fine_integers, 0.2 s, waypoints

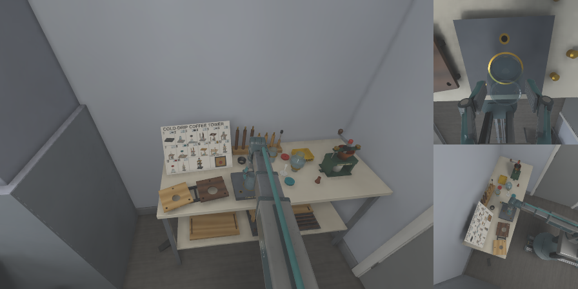R 720 -110 110, 0 0 -100, 0 -100 0, 63. Camera 40 160 921, 76 -9 -64, -11 -99 0
72019,-11044,10955,-31407,2,-12,6299

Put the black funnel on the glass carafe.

72220,-11068,13455,-31407,-135,-12,6297
